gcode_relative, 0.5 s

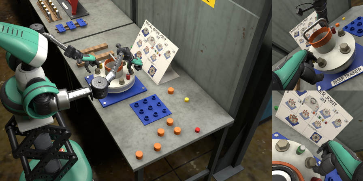R 673 6 954, -9 3 -100, 100 1 -9, 26, tips 10 18 124, 15 75 125, 6 43 74, -10 40 66, -21 39 60. L 435 142 957, 12 -7 -99, -99 -1 -12, 26, tips 15 -19 124, 13 -78 126, 6 -43 74, -10 -40 66, -21 -39 60. Base. Camera -22 -1310 2220, 34 63 -70, 88 -48 -1

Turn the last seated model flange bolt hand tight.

T1 G91 G1 X11.3 Y29.0 Z-0.1 A0.0 B0.0 C0.0 S21.8
T1 M100 (thumb) 4.6 4.0 0.0
T2 G91 G1 X-9.8 Y-28.6 Z-0.4 A0.0 B0.0 C0.0 S23.0
T2 M100 (index) 1.0 4.3 -0.8
M100 (base) -0.1 -0.1 0.0
